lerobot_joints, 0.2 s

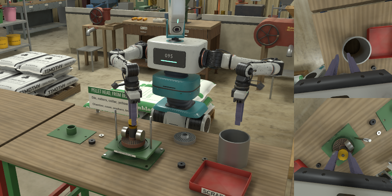R joints 94 -2 -89 50 93 -94 -84, 560 12 191, 0 0 -100, -70 -71 0, 40. L joints 107 99 -97 120 93 -100 -65, 308 461 189, 0 0 -100, 100 6 0, 34. Torso joints 383. Base. Camera 1768 793 879, -80 -47 -37, -50 87 -1
{"right_j1.pos": 94.3, "right_j2.pos": -1.9, "right_j3.pos": -88.9, "right_j4.pos": 49.7, "right_j5.pos": 92.7, "right_j6.pos": -93.5, "right_j7.pos": -83.7, "right_grip.pos": 31, "left_j1.pos": 107.2, "left_j2.pos": 98.8, "left_j3.pos": -97.2, "left_j4.pos": 119.8, "left_j5.pos": 92.6, "left_j6.pos": -99.6, "left_j7.pos": -65.2, "left_grip.pos": 27, "t1.pos": 382.7, "forward.pos": 0.0, "left.pos": 0.0, "turn_left.pos": 0.0}

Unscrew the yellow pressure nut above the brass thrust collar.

{"right_j1.pos": 94.5, "right_j2.pos": -1.6, "right_j3.pos": -88.9, "right_j4.pos": 50.6, "right_j5.pos": 92.4, "right_j6.pos": -93.6, "right_j7.pos": -111.1, "right_grip.pos": 0, "left_j1.pos": 107.2, "left_j2.pos": 99.0, "left_j3.pos": -97.2, "left_j4.pos": 120.0, "left_j5.pos": 92.6, "left_j6.pos": -99.6, "left_j7.pos": -65.2, "left_grip.pos": 27, "t1.pos": 382.7, "forward.pos": 0.0, "left.pos": 0.0, "turn_left.pos": 0.0}
